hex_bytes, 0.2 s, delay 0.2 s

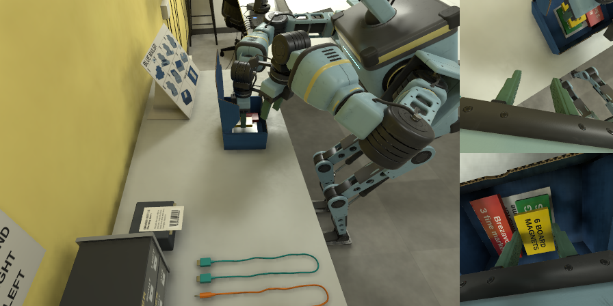R 33 664 853, 0 100 0, 1 0 -100, 49. L 108 484 667, -14 98 14, 68 0 73, 50. Base. Camera 1527, -2 70 71, 100 3 0

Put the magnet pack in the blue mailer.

80180785C800800800ACA8F47607678A887D5358BF800800800
